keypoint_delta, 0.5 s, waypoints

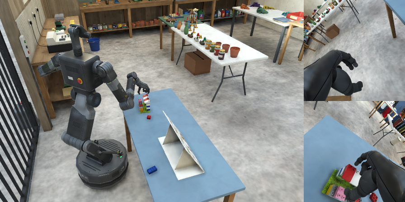R -103 1125 1805, -3 100 0, 99 3 16, 46, tips 15 5 122, 16 88 123, 6 45 70, -10 40 61, -22 41 55. L -676 1088 2099, 0 100 0, -82 0 -57, 41, tips 15 -19 124, 24 -74 125, 6 -75 125, -10 -40 66, -21 -39 60. Base. Camera 1260, -1 56 83, 100 3 0

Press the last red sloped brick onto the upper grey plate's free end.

R482495497490498498498502501t500500501i499502501m500499505r500500504l501498504 L500500500496500497503500502t500500500i500499500m500500500r500500499l501500500 B500500500
